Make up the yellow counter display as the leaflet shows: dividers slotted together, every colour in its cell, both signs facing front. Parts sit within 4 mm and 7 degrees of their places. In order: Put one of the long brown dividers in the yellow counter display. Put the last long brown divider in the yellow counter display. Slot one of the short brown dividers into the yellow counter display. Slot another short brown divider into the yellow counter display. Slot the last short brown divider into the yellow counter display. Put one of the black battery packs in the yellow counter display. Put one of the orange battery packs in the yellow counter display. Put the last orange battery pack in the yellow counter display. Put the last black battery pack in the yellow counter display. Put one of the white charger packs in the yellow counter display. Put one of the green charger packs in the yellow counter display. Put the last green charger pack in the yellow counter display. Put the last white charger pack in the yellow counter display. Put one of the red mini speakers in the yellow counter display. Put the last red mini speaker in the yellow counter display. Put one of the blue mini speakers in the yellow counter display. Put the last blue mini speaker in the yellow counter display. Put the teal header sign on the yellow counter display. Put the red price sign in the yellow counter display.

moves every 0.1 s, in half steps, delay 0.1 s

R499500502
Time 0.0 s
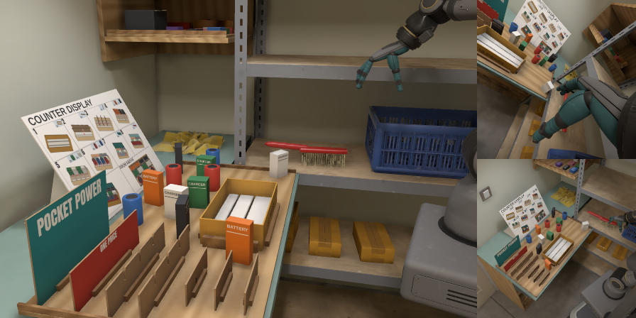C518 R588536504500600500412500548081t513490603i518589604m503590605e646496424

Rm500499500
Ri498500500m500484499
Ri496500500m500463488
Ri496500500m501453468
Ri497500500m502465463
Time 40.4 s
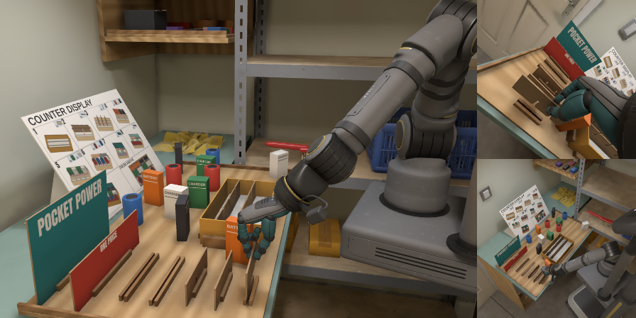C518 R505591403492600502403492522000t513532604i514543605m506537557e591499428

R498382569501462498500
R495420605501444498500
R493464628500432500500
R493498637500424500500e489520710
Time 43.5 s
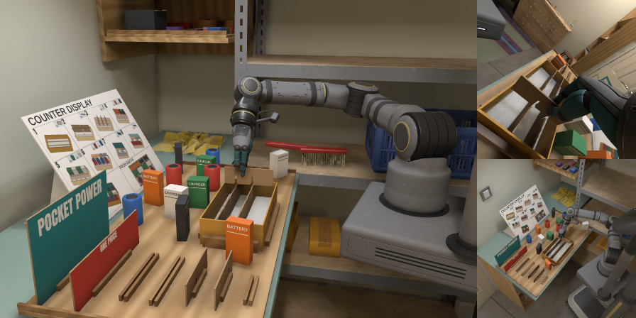C518 R502586483499600493477493403000t513532604i514543605m506538556e582548523

R496528494e509518504
R498534499
R500536500
R500538500
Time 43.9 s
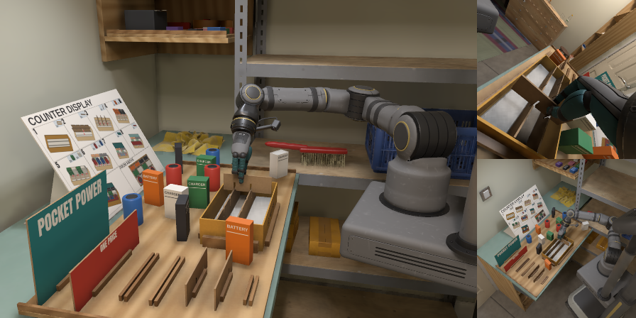C518 R501590482498600492472492404000t513532604i514543605m506538556e583550524

R500540500
R500538500
R500534500
R500522500
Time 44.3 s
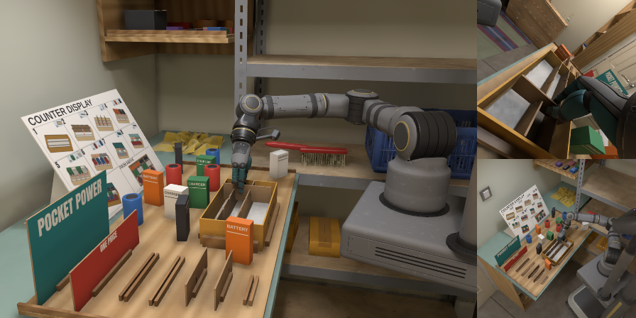C518 R501597482498600492472492404000t513532604i514543605m506538556e583553524

hold
hold
hold
hold
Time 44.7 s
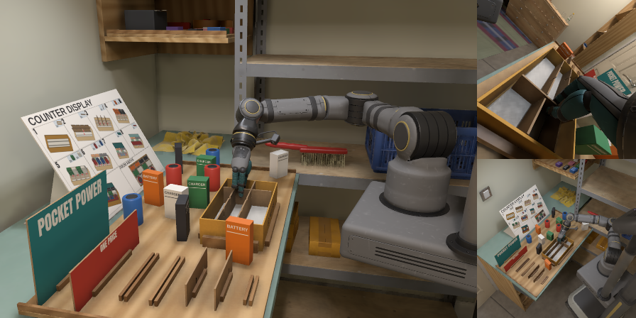C518 R501599482498600492472492404000t513532604i514543605m506538556e583554524

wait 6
R501502498
hold
hold
hold
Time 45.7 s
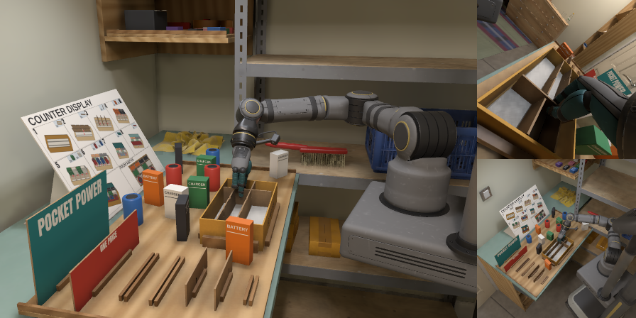C518 R501599481498600492472492404000t513532604i514543605m506538556e583554524

R500500500i500497499
Rt500501500i500499500
R500498500t500499500i500501500
R500496500t500498500i500501500
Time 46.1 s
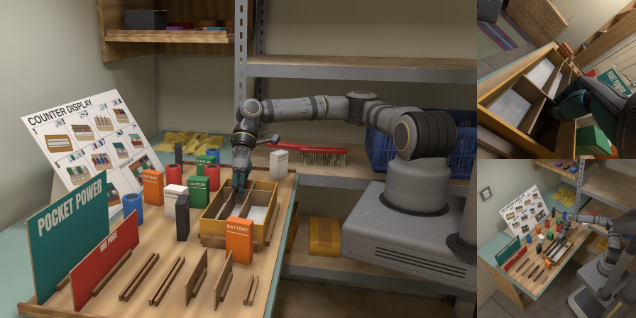C518 R501599481498600492472492404000t513532604i514544606m506538556e583554524

R500484500t500498500i500502500
R500466500t500497500i500502500
R499430497500504500500t500495500i499507500m500500501
R497402488498508499500t500497500m500499504e503460497
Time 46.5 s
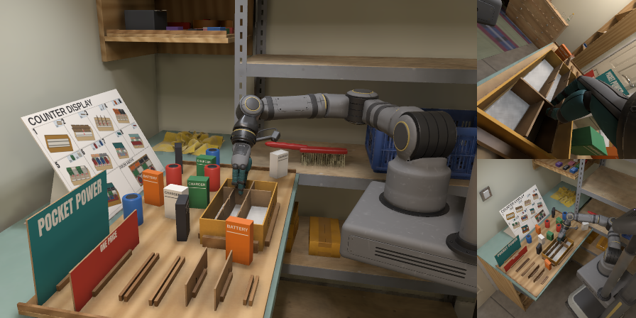C518 R501596481498600492472492404000t513529604i514546606m506538556e583553524

R488392458500526500500e502448495
R480404423500544500500m500500504e502436490
R471438393500562500500m500500503e501420483
R468474376500572500500t500499500i500502500
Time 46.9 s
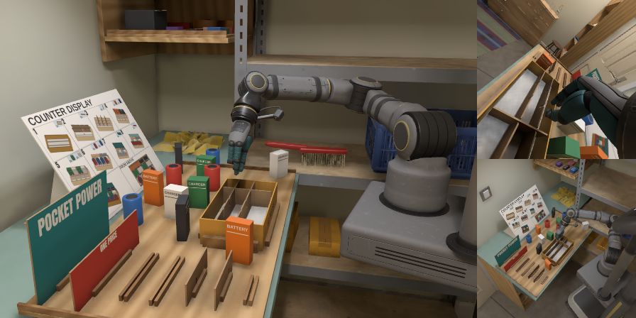C518 R499581476497600493461492408005t512526604i513552606m506537560e584545523

R465502368499576502500
R465516364499578502500t500499500m500500501
R465522364499578502500
R466526364499578502500
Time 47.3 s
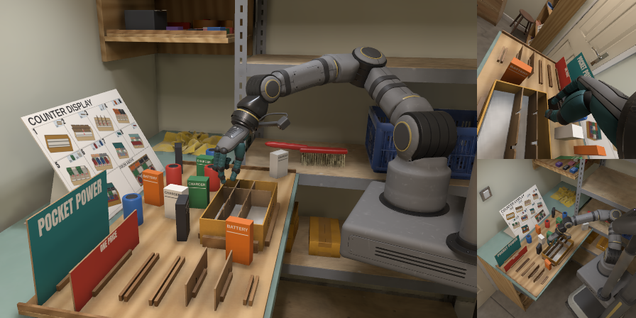C518 R493580452495600496423494436007t512526604i513554606m506537562e581525515

R467524367499578502500e452354268
R466514371498576504500e452412290
R461506371498578505500e441470333
R460508370498578505500e421512373
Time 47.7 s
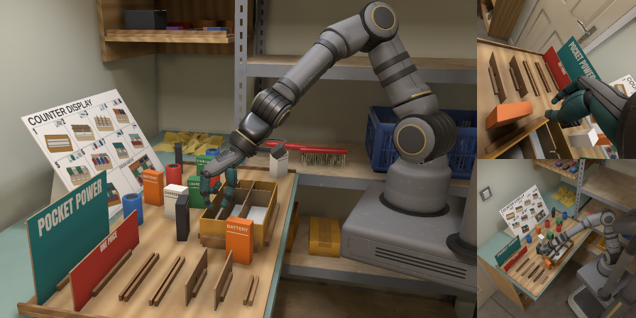C518 R488584430495600499403495475007t512525604i513554606m506537562e572501482

R463530378500572504500
R469552394501564503500
R479562429503544503500
R489558462503526503500
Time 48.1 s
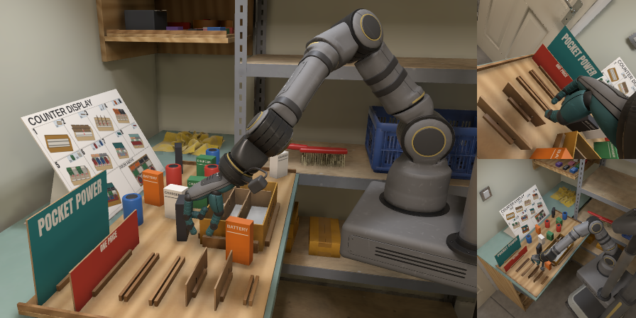C518 R482589411494600500401494514007t512525604i513554606m506537562e558505464

R497538488
R499520497
hold
hold
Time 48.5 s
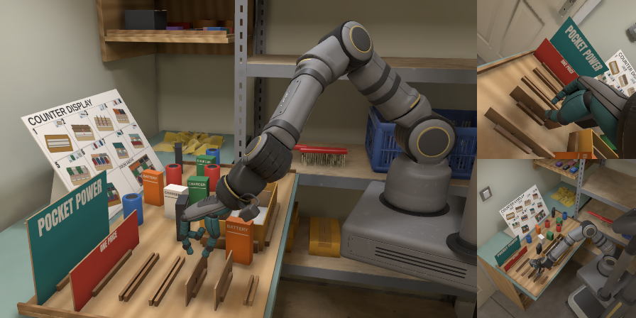C518 R481596408493600502403493521007t512525604i513554606m506537562e552511458

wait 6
R501498503
R502498505
hold
hold
hold
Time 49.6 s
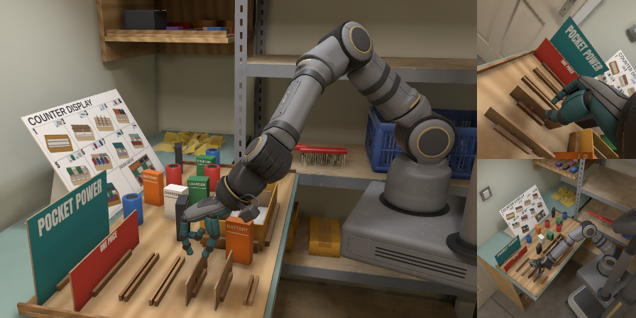C518 R481596408493600502403492521007t512525604i513554606m506537562e552511458

R501512503
R501528503t500502500i500496500
R501542503t500505500i500494500
R502544501i500494500
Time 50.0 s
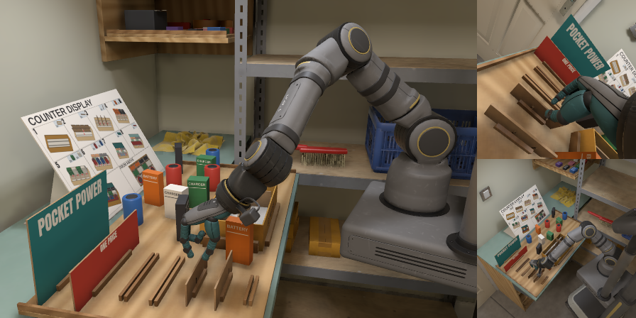C518 R481598408493600502403492521005t513526604i513552606m506537562e551511458

R501530503t500504500i501493500
R501516503t500504500i501493499
Rt500504500
Rt500504500
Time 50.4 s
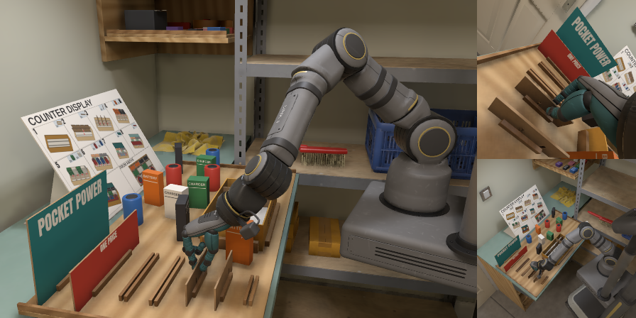C518 R481603408493600502403492521000t513531604i514544606m506537562e549514456

Rt501503499i501496499
Rt500504498i501493498m500500497
R499490502
R499476502t500505498i501493497
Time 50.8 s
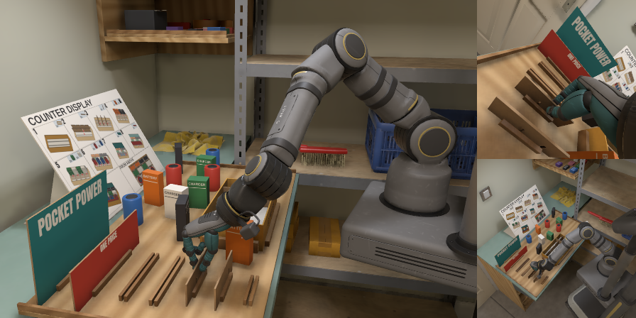C518 R481603408493600502403492521000t513532604i514544606m506537561e549514456

R502446505500496500500i501494498m500500497
R504412511500490500500
R510390526500474500500e560442547
R514386548498456499500t501506498m500500498
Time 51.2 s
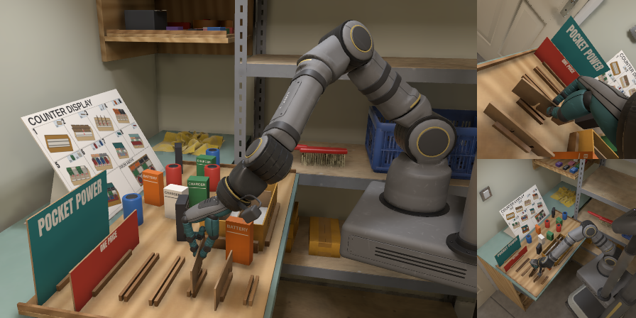C518 R481594409492600502402492518000t512531604i514543605m506537557e552510458

R520404568501438498500
R524430579501428498500
R526454579501422498500e567482600
R525468581498420499500e540522636
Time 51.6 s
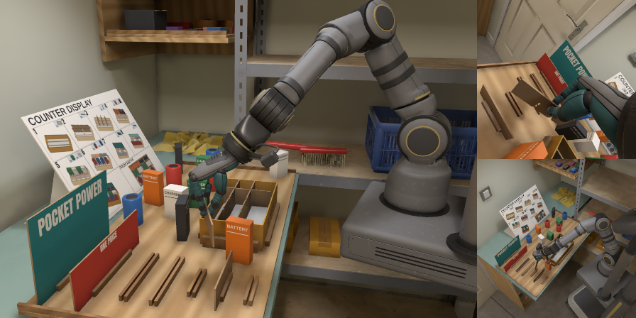C518 R485579419493600499401493485000t512532604i514543605m506537556e566500469

R524474583498420499500e519568673
R523472585497420501500
R523472585497420501500
R523474585497418501500
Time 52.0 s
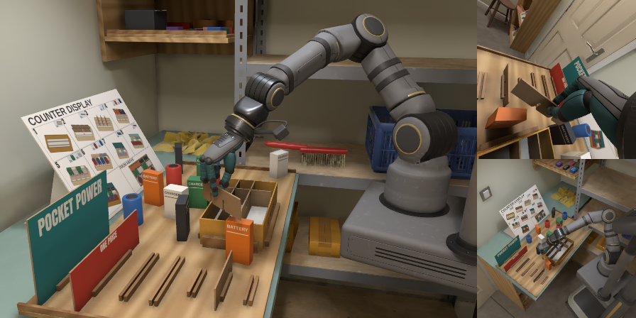C518 R489575431495600497418494443000t512532604i514543605m506537556e571507493

R523484585497418501500
R524496583498418499500
R524522579498424499500
R522552569499430497500
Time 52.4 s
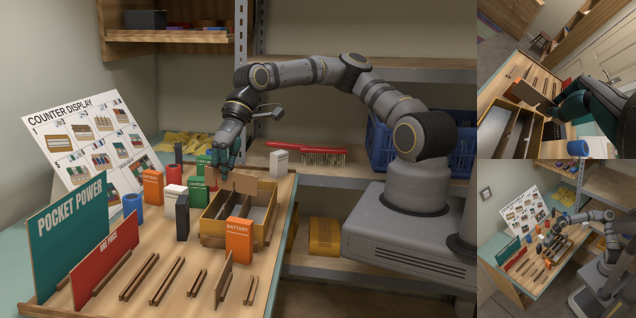C518 R493573445496600494451493413000t512532604i514543605m506537556e571529513

R516572553499448497500e485584519
R509570533499466497500
R506552516
hold
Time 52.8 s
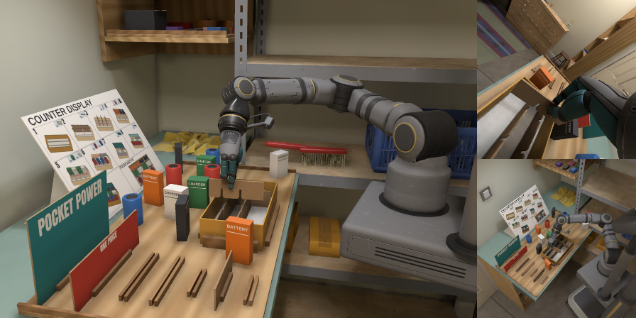C518 R495583453498600492478492403000t512532604i514543605m506537556e569543517

hold
R500502500
hold
hold
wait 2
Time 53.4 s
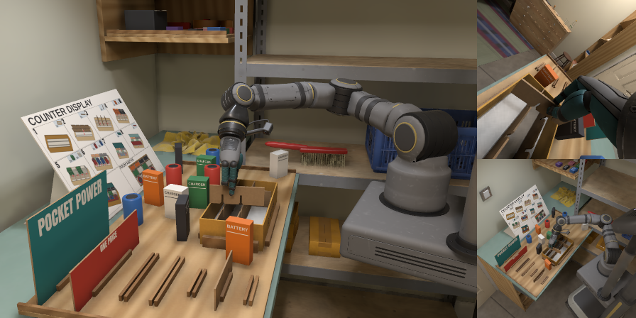C518 R495586453499600493479493402000t512532604i514543605m506537556e569545517

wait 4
R501502498498510499500
R501506498494518499500
R503514497494522499500
R503522499494520499500
R503530499
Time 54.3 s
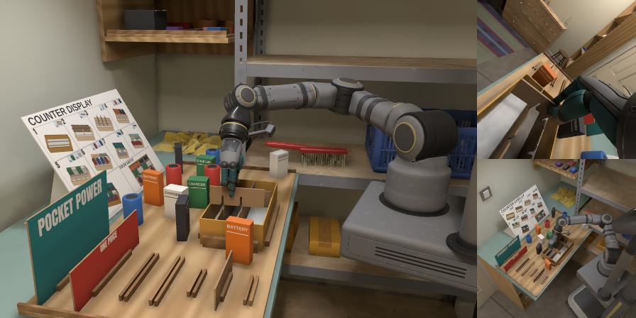C518 R495587453499600491472491405000t512532604i514543605m506537556e571545518

R500536500t502506499
R500542500
R500544500
R500542500
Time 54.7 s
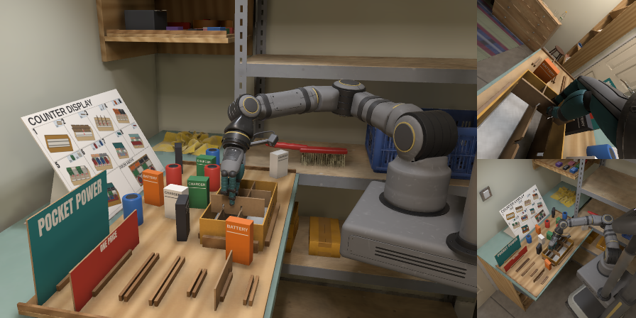C518 R496591453498599489467489406000t513532604i514543605m506537556e572546519

R500536500
R500524500
hold
hold
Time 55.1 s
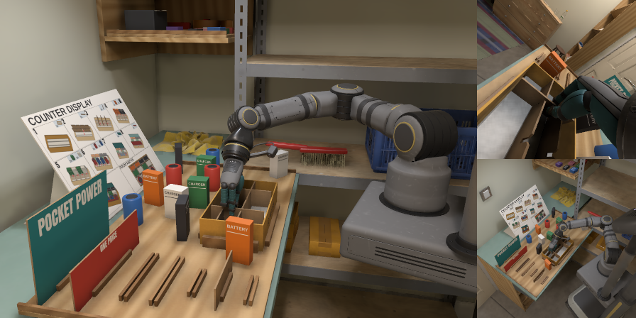C518 R496599453498599489467489406000t513532605i514543606m506537556e572549519

hold
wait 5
Rt501503499i501497499
Rt499500500i500499500
Rt500499500i500501500
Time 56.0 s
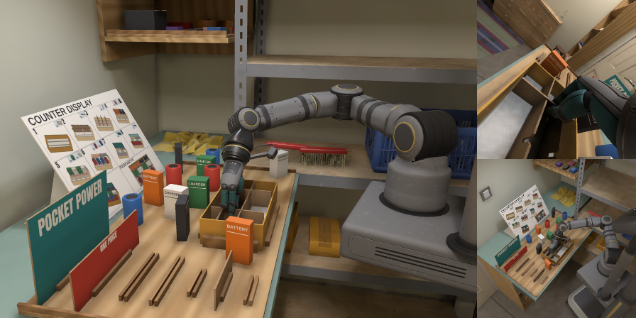C518 R496599453498599489467489406000t513532605i514544606m506537556e572549519

R499496502t500498500i499501500
R499482502t501498500i500502500
R500460500500502500500t501497500i500503500e503488499
R500422496500506500500t500494500i499508500m500500502e505470498
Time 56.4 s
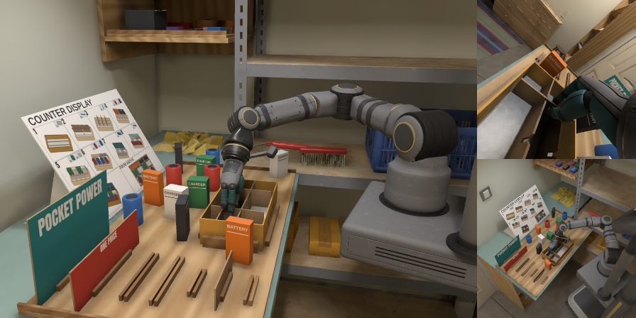C518 R496598453498599489467489406000t513529605i514545606m506537556e572549519

R500392485500514500500t500496500m500500504
R500388461500534500500t499498500m500500504
R498408436502556501500m500500504
R498446416500572500500t500501500
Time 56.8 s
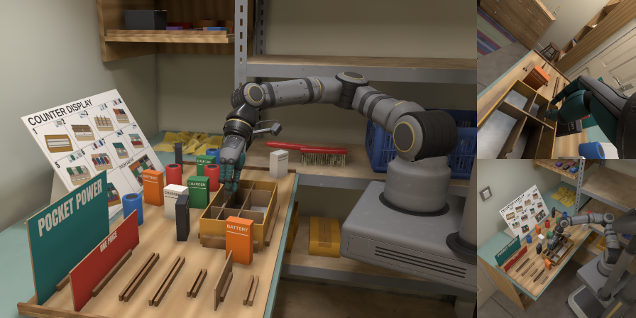C518 R495582449497599490456490411007t513525605i513552606m506537560e573541518

R498476407502580501500t500499500i500501500
R497502404500582500500t500499500e511324363
R497516404501582498500t500499500m499500501e509330318
R498522407501580498500e509356283
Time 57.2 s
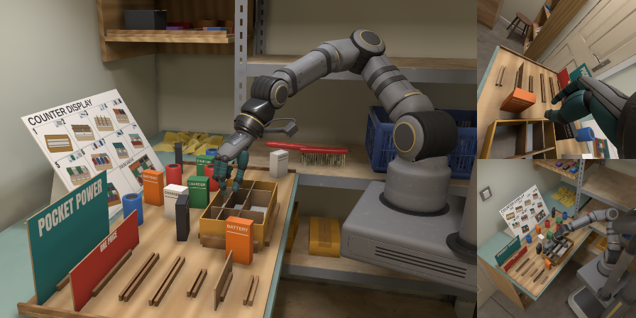C518 R495577436494600494425492434007t512525605i513553606m506537562e575515506

R497520409502580501500e505398288
R495514408501582503500e487448328
R493514407500584504500e454496383
R492536411500580504500
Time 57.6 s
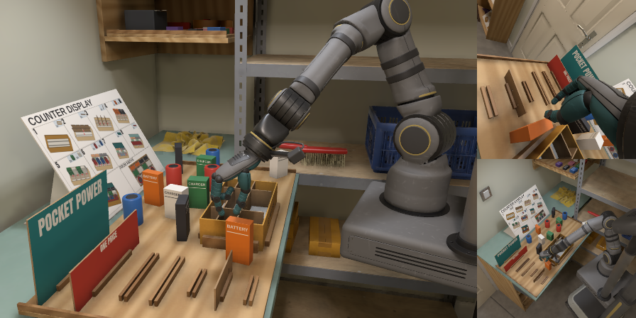C518 R495582419494600498402494479008t512525605i513553606m505537562e575496473

R492564420501574503500
R494576440502554501500
R498572466502532501500
R499548487
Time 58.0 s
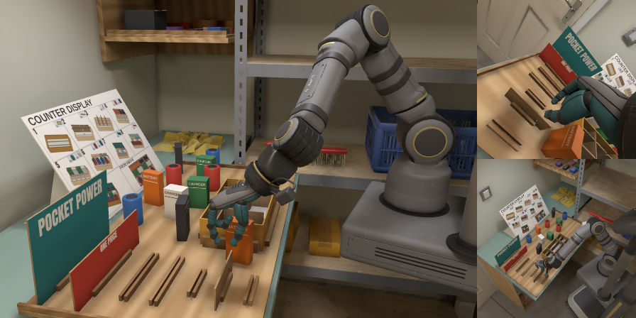C518 R493591406493600500402493518008t512525605i513553606m505537562e561503461

hold
hold
R501502503
hold
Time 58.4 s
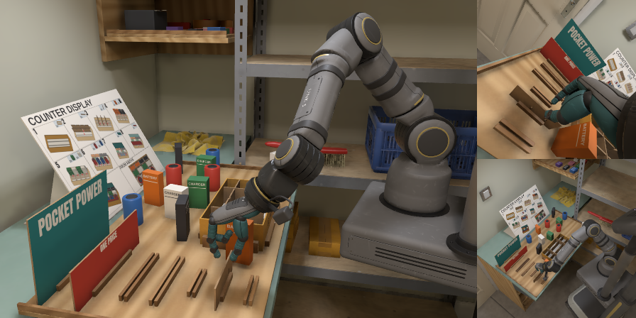C518 R493596405493600501403493521008t512525605i513553606m505537562e556507458

R501500503
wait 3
R499514502
R501530503t500504500i500496500
R501542503t500506500i500494500
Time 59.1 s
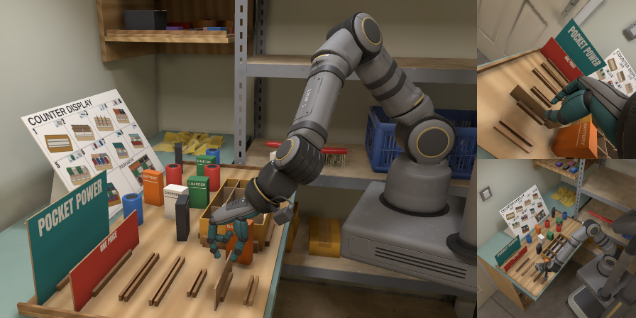C518 R493596405493600501402493521008t512525605i513553606m505537562e556507458

R501542503t500506500i500493500
R501530503500502500500t500506500i501493500
Rt500506500i501493499
R499504502t500506500
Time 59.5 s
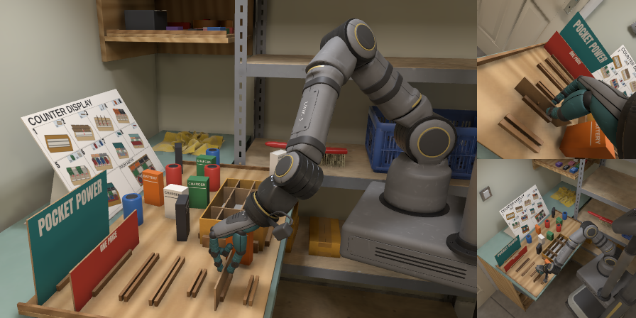C518 R494603405493600501402493521000t513531605i513547606m505537562e553510456

Rt501503499i501495499
Rt501506497i501493497m501500498
Rm501500497
R501492503i501495498
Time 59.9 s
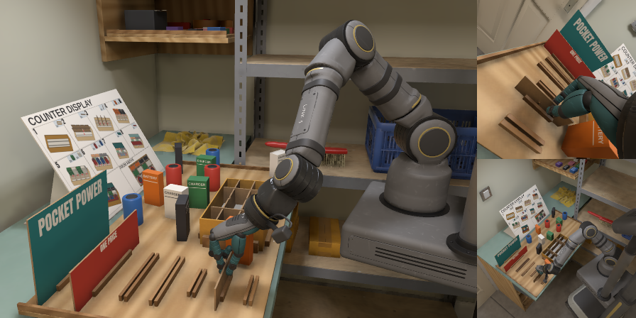C518 R493603405493600502403493522000t513532605i514543606m505537562e553510456

R501478503i500497499m500500497
R501446503
R501410503
R501378503500498500500m500500498e556452523
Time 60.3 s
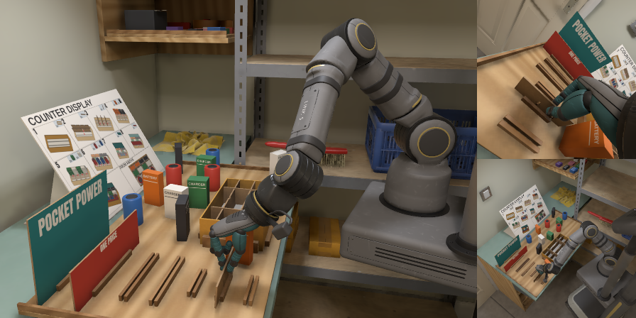C518 R493602405493600502403493522000t513531605i514542605m506537559e554509457

R500356504500496500500
R501358522500484500500
R504372550501466498500
R508410576501448498500
